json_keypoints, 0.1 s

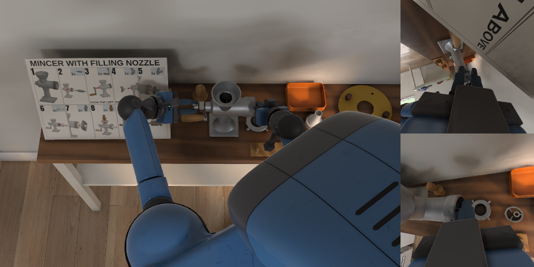R 540 -130 135, 69 13 -72, -3 -98 -20, 0. L 583 72 136, 14 -82 -56, 86 -18 48, 17. Base. Camera -56 197 1424, 39 -9 -92, -21 -98 1
{"right": {"points": [457.6, -145.3, 221.5, 540.1, -120.5, 137.4, 539.5, -140.1, 133.4]}, "left": {"points": [567.0, 170.8, 203.2, 599.2, 69.0, 145.4, 567.6, 75.8, 127.6]}, "base": [0.0, 0.0, 0.000]}

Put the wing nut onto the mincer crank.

{"right": {"points": [458.4, -143.3, 221.0, 540.8, -117.4, 137.0, 540.4, -137.4, 132.9]}, "left": {"points": [565.1, 168.7, 202.4, 591.3, 68.2, 141.5, 574.4, 71.8, 131.5]}}
